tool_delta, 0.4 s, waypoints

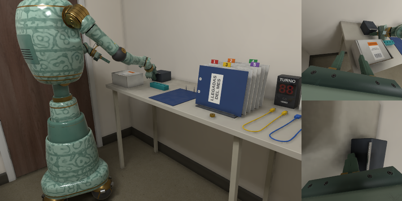R 13 408 1768, 30 75 59, 34 -66 67, 0. L -364 269 1860, 80 58 15, 26 -11 -96, 45. Base. Camera 437, -1 32 95, 100 5 0

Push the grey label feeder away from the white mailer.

R494514505499499501505 L500499502500500500500 B500500500
